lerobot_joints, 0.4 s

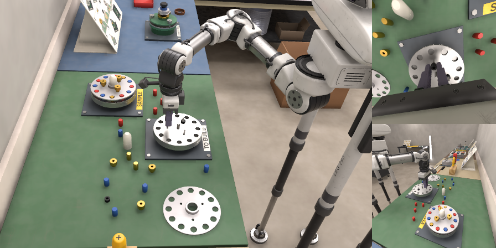R joints 63 102 -84 117 104 -90 54, 669 -24 944, 0 0 -100, 1 -100 0, 15. Torso joints 599. Base. Camera 743 895 1729, -11 -75 -65, -99 7 8
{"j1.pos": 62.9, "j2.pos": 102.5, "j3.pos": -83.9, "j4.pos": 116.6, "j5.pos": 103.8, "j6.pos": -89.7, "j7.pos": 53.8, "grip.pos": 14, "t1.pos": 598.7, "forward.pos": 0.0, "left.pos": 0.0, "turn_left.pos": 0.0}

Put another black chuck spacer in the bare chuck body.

{"j1.pos": 62.8, "j2.pos": 101.5, "j3.pos": -85.0, "j4.pos": 117.0, "j5.pos": 102.4, "j6.pos": -89.1, "j7.pos": 54.1, "grip.pos": 0, "t1.pos": 598.7, "forward.pos": -0.2, "left.pos": -0.1, "turn_left.pos": 0.0}
